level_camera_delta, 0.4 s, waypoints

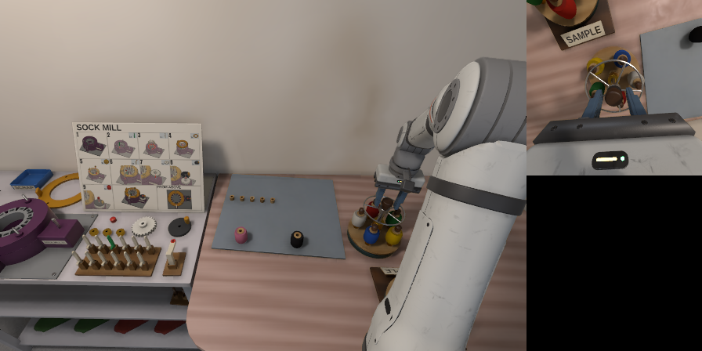R 361 553 516, 0 100 0, -97 0 23, 42. Base. Camera 721, 0 65 76, 100 0 0

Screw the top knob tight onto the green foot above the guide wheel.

R499484501500500500538
